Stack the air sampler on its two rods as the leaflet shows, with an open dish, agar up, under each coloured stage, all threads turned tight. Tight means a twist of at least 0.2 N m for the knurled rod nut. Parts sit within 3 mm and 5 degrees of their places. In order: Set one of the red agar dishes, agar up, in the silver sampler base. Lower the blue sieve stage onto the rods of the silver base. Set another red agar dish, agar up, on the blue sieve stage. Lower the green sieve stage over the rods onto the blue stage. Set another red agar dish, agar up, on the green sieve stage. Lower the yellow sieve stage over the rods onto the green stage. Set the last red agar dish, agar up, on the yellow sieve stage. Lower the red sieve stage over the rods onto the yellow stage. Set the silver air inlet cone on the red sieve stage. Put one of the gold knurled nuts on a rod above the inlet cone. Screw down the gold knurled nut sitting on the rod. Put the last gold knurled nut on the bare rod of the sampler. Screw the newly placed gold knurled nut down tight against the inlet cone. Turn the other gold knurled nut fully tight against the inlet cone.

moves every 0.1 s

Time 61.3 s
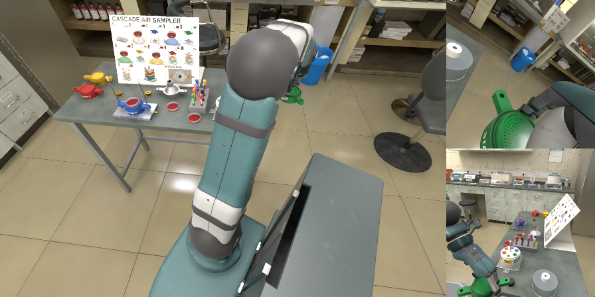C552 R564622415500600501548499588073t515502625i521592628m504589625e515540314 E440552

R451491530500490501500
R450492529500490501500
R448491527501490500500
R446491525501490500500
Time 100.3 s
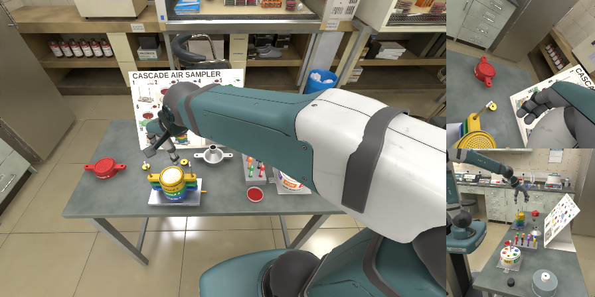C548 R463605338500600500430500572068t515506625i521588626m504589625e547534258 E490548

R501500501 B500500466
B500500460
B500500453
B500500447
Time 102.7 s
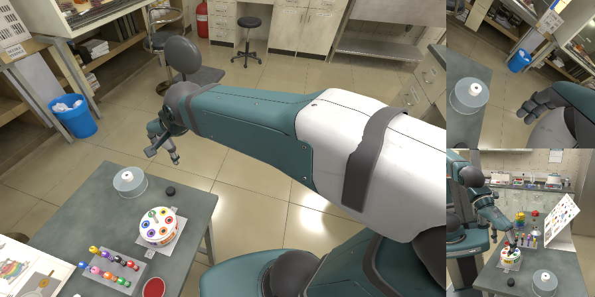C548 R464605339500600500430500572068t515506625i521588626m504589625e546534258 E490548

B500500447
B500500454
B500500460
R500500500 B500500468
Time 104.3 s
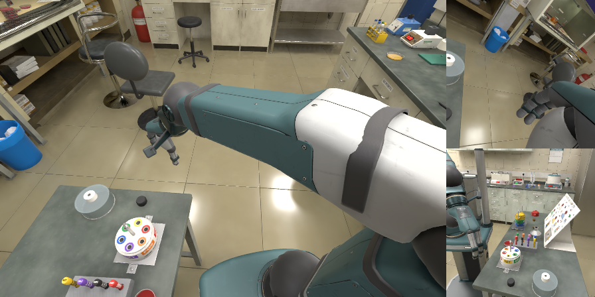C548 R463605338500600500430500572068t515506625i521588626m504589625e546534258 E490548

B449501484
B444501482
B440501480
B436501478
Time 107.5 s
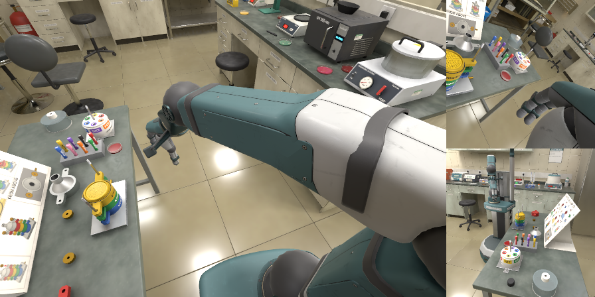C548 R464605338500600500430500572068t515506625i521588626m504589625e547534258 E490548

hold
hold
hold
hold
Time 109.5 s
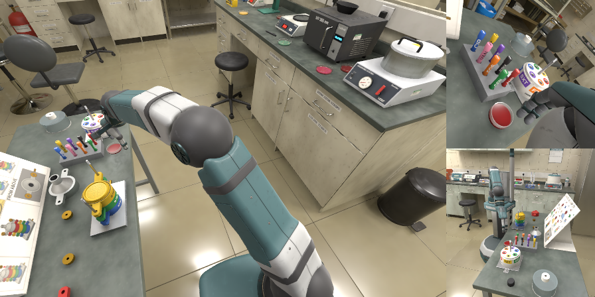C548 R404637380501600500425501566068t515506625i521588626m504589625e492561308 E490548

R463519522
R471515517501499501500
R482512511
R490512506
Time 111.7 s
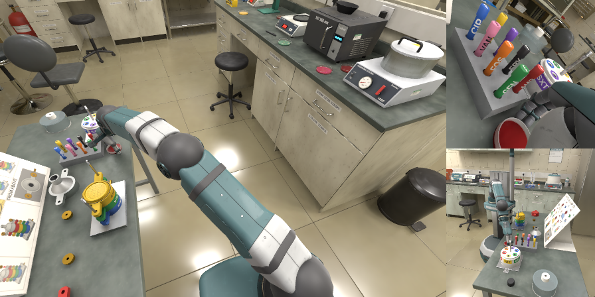C548 R390654388500600500424500565059t515509625i521583626m504583626e480583316 E490548

Rt500503500i500495500m500495500
Rt500503500i500495500m500495500
Rt500503500i500495500m500495500
Rt500504500i500495500m500495500
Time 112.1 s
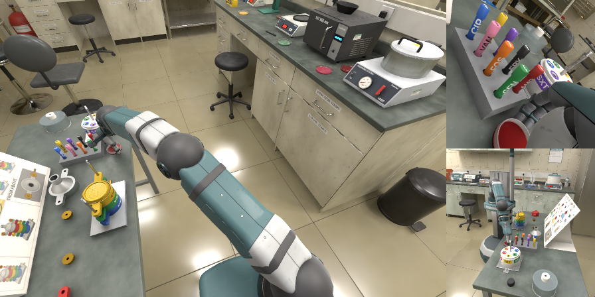C548 R390654388500600500424500565051t515511625i521578626m504577626e480583316 E490548

Rt500501500i500499500m500499500
Rt500505499i500497499m500499499
Rt500507499i500497499
Rt500508499i500496499m500497499
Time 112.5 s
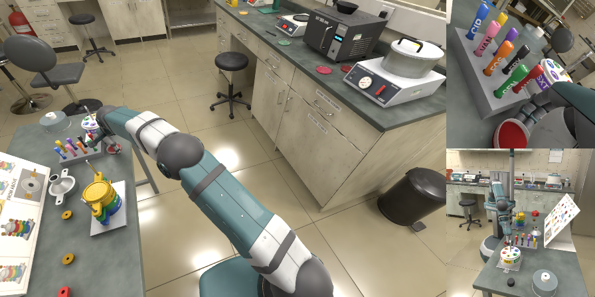C548 R390654388500600500424500565050t515512624i521577625m504576625e480583316 E490548

Ri500495500
hold
hold
R502490498
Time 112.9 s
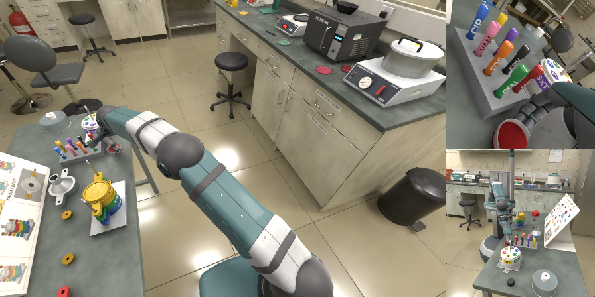C548 R390654388500600500424500565049t515512624i521576626m504576625e480583316 E490548

R504482495500500500500
R509479489
R514482483500499500500
R520483474
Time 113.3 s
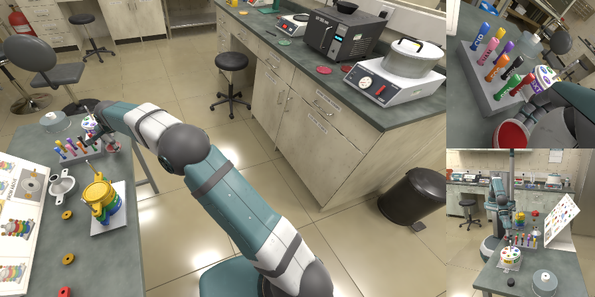C548 R393647384499600500424499565049t515512624i521576626m504576625e484573313 E490548

R525482467500498500500
R529481463
R532481462499498499500
R533481462
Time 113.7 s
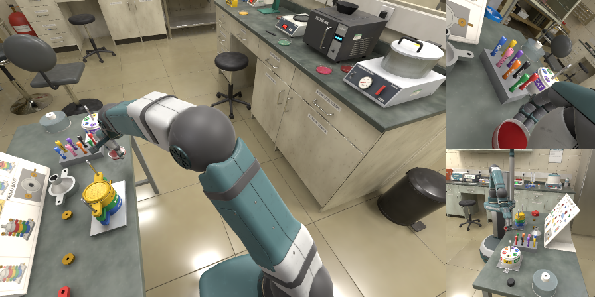C548 R407639368499600501422499563049t515512624i521576626m504576625e494556302 E490548

R533481462499498499500
R533481462
R533481462500498499500
R534480463
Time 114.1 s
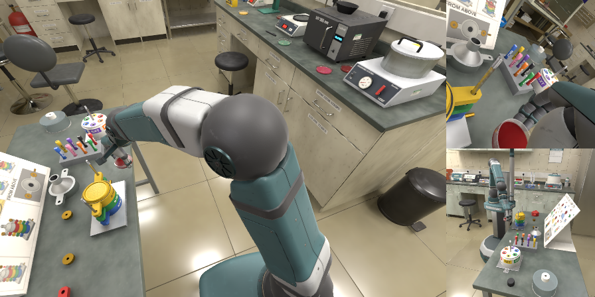C548 R420631352499600501421499561049t515512624i521576626m504576625e508543290 E490548

R534480463499498499500
R534481464
R533481466499498499500
R529481467
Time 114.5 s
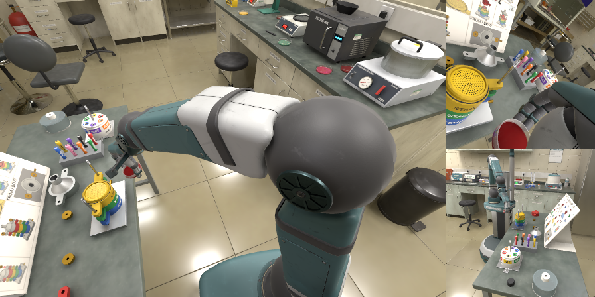C548 R435623338500600500419499559049t515512624i521576626m504576625e524535277 E490548

R521481468500497500500
R500483472500495500500
R478486478499493499500
R461493487499493499500
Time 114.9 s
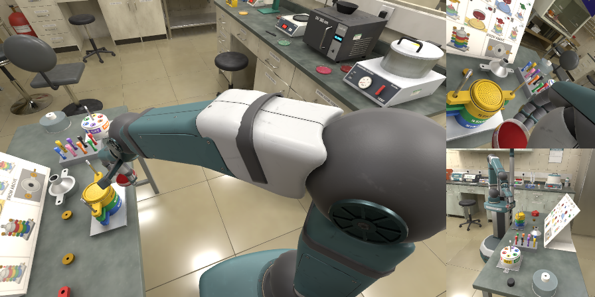C548 R432617327500600500415500553049t515512624i521576626m504576625e531534271 E490548

R454498493500493499500
R455500494500494500500
R460502494500495500500
R468508495500497501500
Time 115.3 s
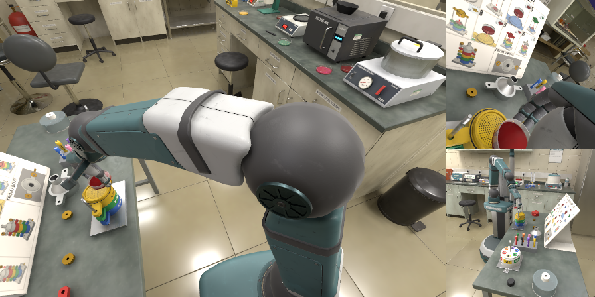C548 R415617325501600500411501545049t515512624i521576626m504576625e518536277 E490548

R475514495500498501500
R485518497
R494518498500499501500
R499512499
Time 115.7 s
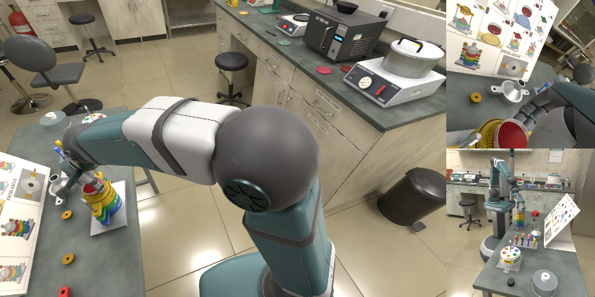C548 R410624325500600500410500544049t515512624i521576626m504576625e511539279 E490548

hold
hold
Rt501507500i499495499
R500500500
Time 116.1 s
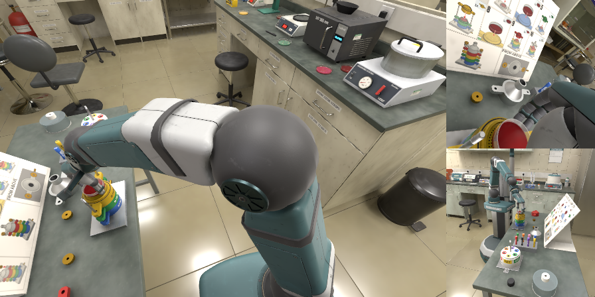C548 R410625324500600500410500544049t515511624i521576625m504576625e511539279 E490548

R499503500
R498507500
R498508500
R499506500
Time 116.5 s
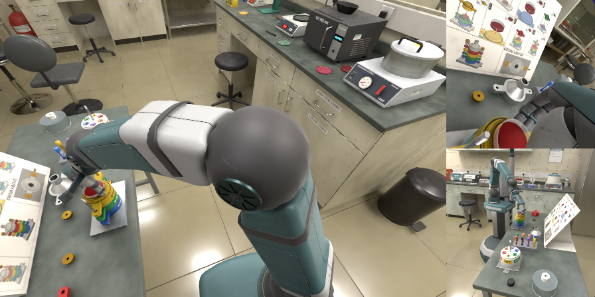C548 R409627324500600500410500544049t516511625i521576625m504575625e510539280 E490548

R500503500
hold
hold
Rt500504500i500498500m500499500
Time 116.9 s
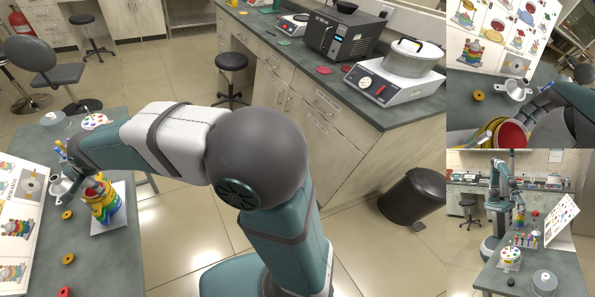C548 R409628324499600500410500544049t516511625i521576625m504575625e510540280 E490548

Rt500501500i500501500m500500501
Rt500498500i500502500m500502500
Rt500496500i500504500m500505500
Rt500493500i500509500m500511500
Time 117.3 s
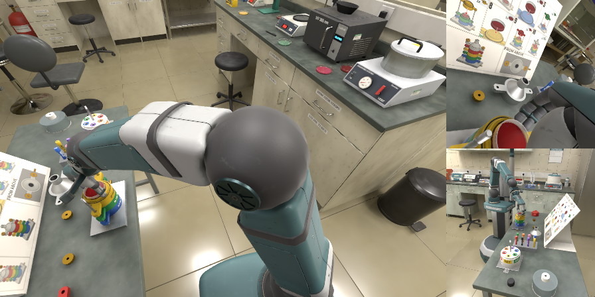C548 R409628324499600500410500544055t515508625i521579625m504578625e510540280 E490548

Rt500495500m500512500
Rt500499500m500508500
Rt500502500m500502500
Rm500499500
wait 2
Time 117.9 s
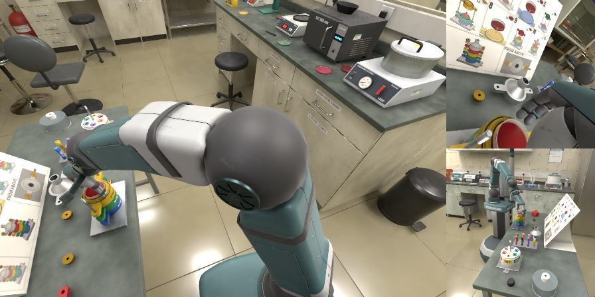C548 R409628324500600500410500544065t515507625i521586625m504587625e510540280 E490548

R500488500
R500475500
R501461500
R501456500t500494500i500507500m500506500
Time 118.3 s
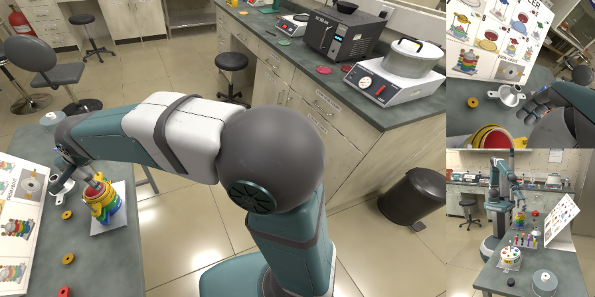C548 R409616324499600500410499544065t515507625i521586625m504587625e512538279 E490548

R500461500t500484499i500514500m500517500
R500473500
R500486500i500507500
Ri500504500
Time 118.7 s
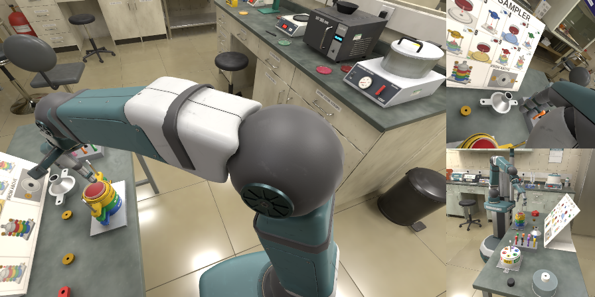C548 R409606324499600500410500544096t515491624i521601625m504603625e515537277 E490548

Ri500503500
hold
B499500501
B493500502
B481500506
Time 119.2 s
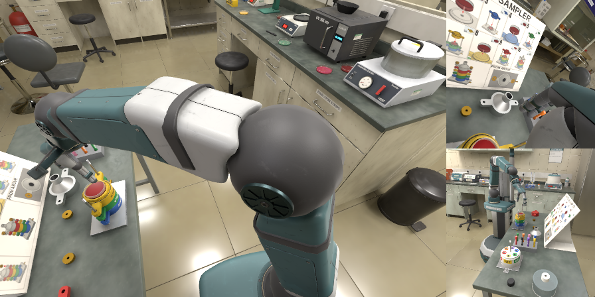C548 R409607324500600500410500544096t515491624i521602626m504603625e515537277 E490548

B466500510
B453499513
B443499516
B438499517
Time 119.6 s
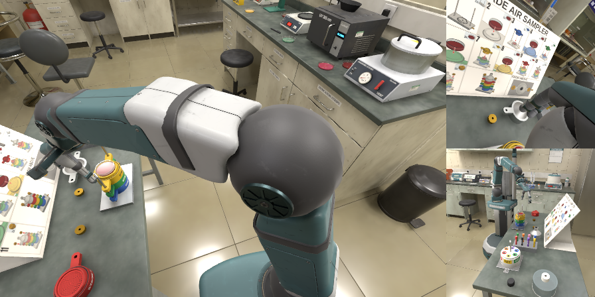C548 R409607324500600500410500544096t515491624i521601626m504603625e515537277 E490548

R501499500 B436499517
B438499517
B444499515
B452499513
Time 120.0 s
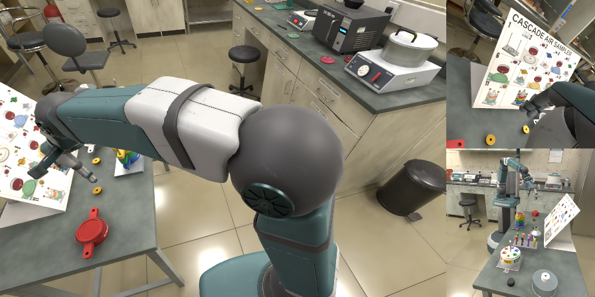C548 R409606325500600500410500544096t515491624i521601626m504603625e515537278 E490548

B464500510
B478500505
hold
hold
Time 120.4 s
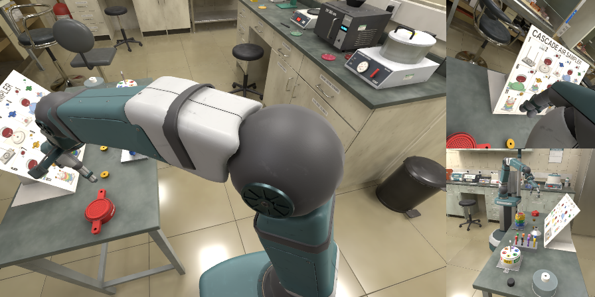C548 R409606325499600500410499544096t515491624i521601626m504603625e515537278 E490548

hold
hold
hold
hold
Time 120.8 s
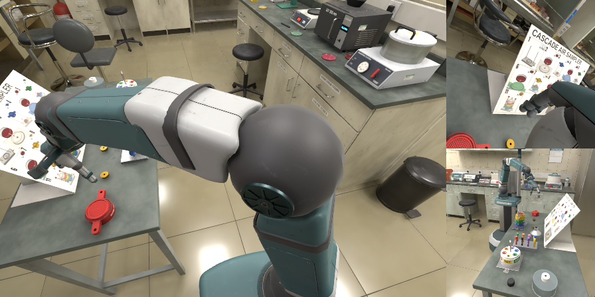C548 R409606324500600500410500544096t515491624i521601626m504603625e515537277 E490548

R499508499
R498518497500499500500
R496530495
R495537493500498500500
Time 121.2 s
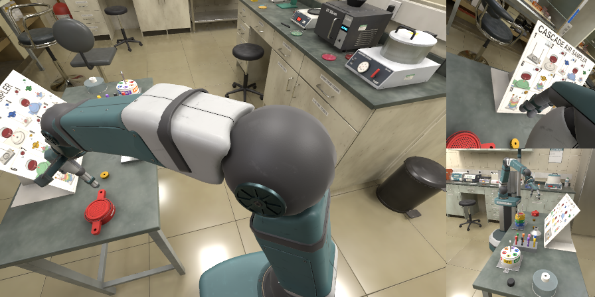C548 R408613323500600500410500543096t515491624i521601626m504603625e513538278 E490548

R494543491500498500500
R493545491500498500500
R494543492500498500500
R495538493500498500500
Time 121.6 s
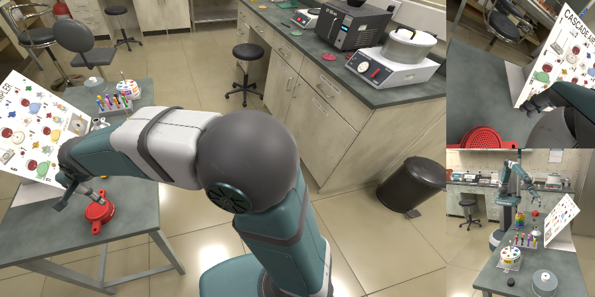C548 R405631320500600500408500540096t515491624i521601626m504603625e507541280 E490548

R497529495
R499520497500499500500
R500510499
R500503499
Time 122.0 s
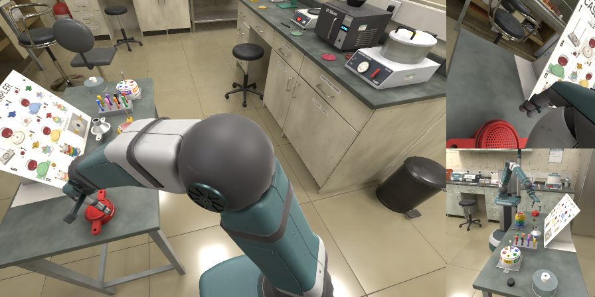C548 R405640319500600500408500539096t515491624i521601626m504603625e503543281 E490548

hold
hold
R500507500
R499515500
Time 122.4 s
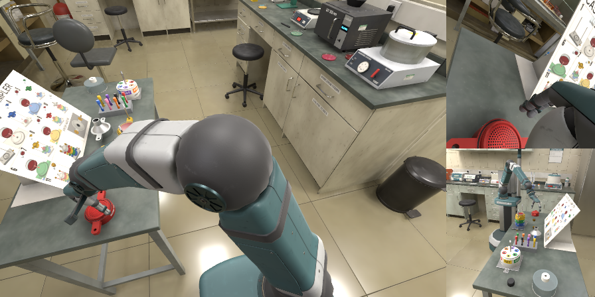C548 R405642319500600500408500539096t515491624i521601626m504603625e502543281 E490548

R499520500
R500520500
R501518500
R501515500
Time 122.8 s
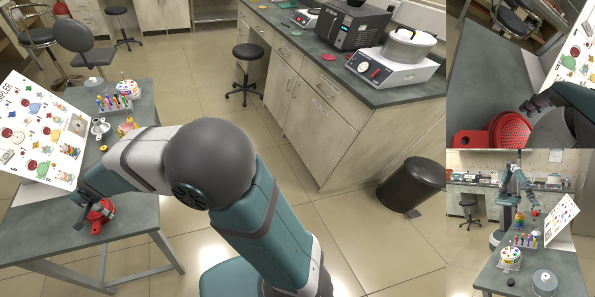C548 R405650318500600500408500539096t515491624i521601626m504603625e498545283 E490548

R500508500
hold
R500500500
hold
Rt500508501i500498500m500495500
Ri500498500
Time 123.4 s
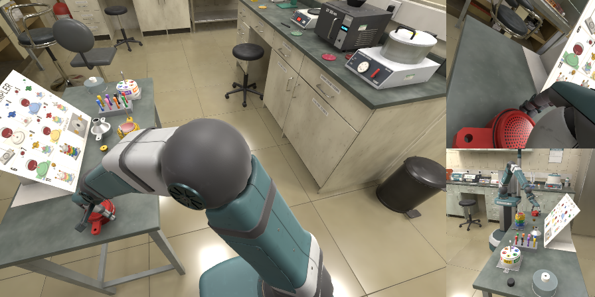C548 R404652318500600500408500539094t515492624i521600626m504602625e497546283 E490548

Rm500495500
Rt500504500m500495500
Rt500504500i501508498m500495500
Rt500504500m500495500
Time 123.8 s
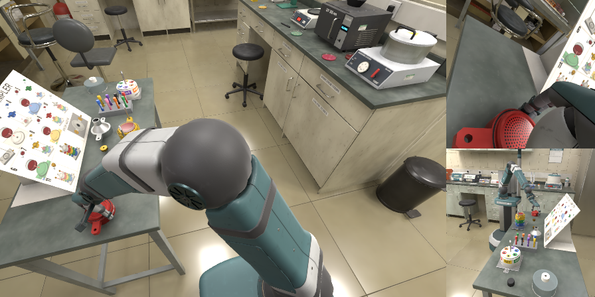C548 R404652319500600500408500539081t516500625i521597627m504595625e497546283 E490548

Rt499499500m500495500
Rm500495500
Rt499500500m500499500
Rt501517500i499490502m500496500
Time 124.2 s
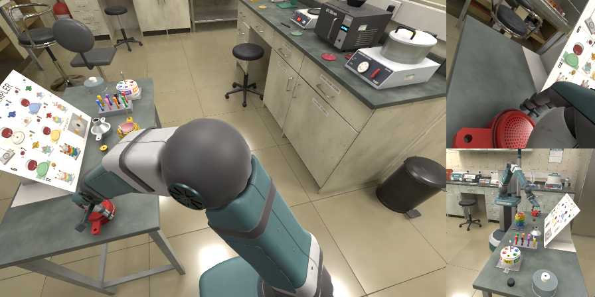C548 R404652319500600500408500539082t515500625i521603625m504592625e497546283 E490548

Rt502533498i499480504m500491500
Rt502543494i499473504m500485499
Rt501538494m501481498
Rt501539492i499476501m501479497
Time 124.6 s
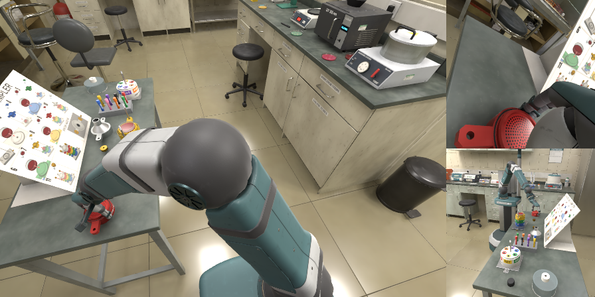C548 R404652319500600500408500539073t515505625i521594628m504592626e497546283 E490548

Ri499477501
Rt502541492i499479501m501481497
hold
R500498500
R500491499
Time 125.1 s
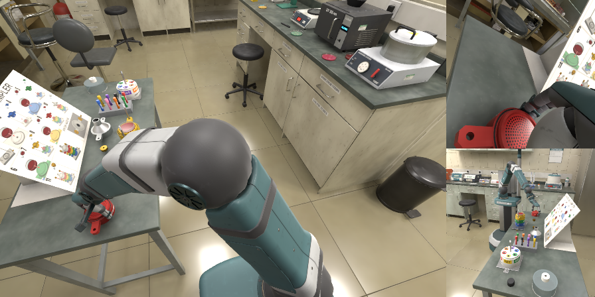C548 R405651318500600500408500539072t515505625i521592628m504592625e498546283 E490548

R501480498
R503469493500499500500
R504461488500498500500
R506456483500497500500
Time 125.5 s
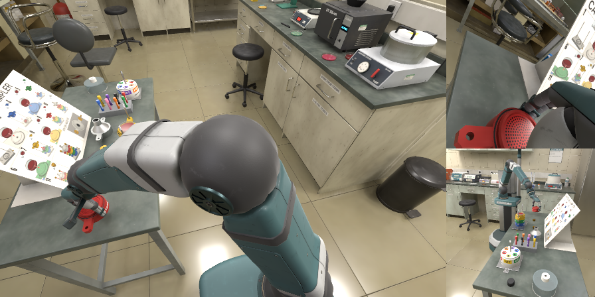C548 R405641316500600500407500538072t515505625i521592628m504592625e504542280 E490548

R507454481500497500500
R508454480500497500500
R508454480500497500500
R508454480500497500500
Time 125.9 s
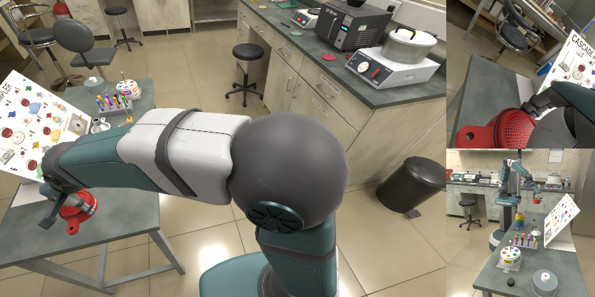C548 R409620307500600500406500533072t515505625i521592628m504592625e515537274 E490548

R508455480500497500500
R508457481500497500500
R507461484500498500500
R506470487499498499500
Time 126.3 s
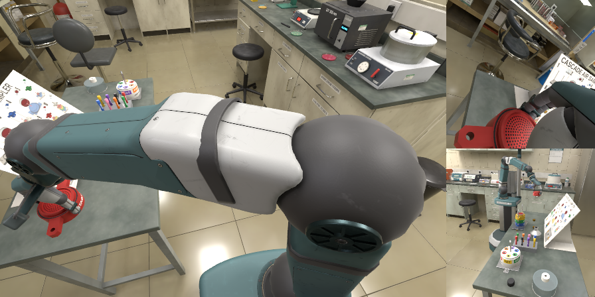C548 R412603300499600500404499529072t515505625i521592628m504592625e524535270 E490548

R504479491
R502490496500499500500
hold
R500499499
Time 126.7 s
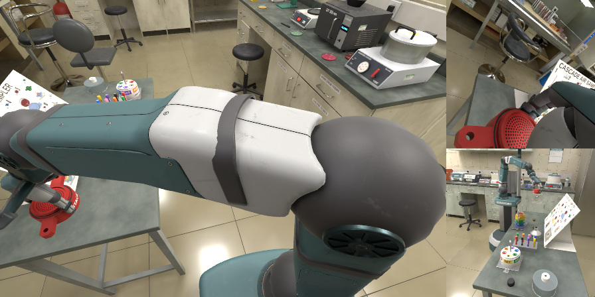C548 R413599298500600500404500528072t515505625i521592628m504592625e526534270 E490548

hold
R500499500
hold
B503500499
B511500497
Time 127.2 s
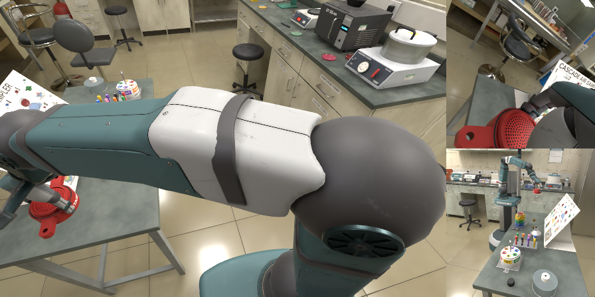C548 R413599298500600500404500528072t515505625i521592628m504592625e526534270 E490548

B522500494
B535500489
B546499485
B555499482
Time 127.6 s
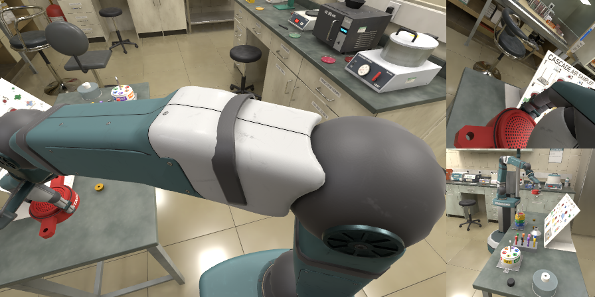C548 R413599298500600500404500528072t515505625i521592628m504592625e526534270 E490548

B561499482
B566499482
B568499481
B568499481
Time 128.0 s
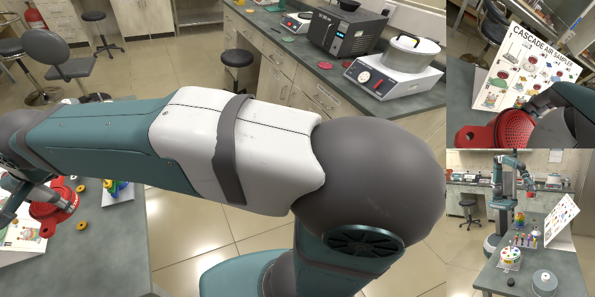C548 R413599298500600500404500528072t515505625i521592628m504592625e526534269 E490548

B566499481
B562499482
B555499485
Rt501541493i498481501m502481498 B546499488
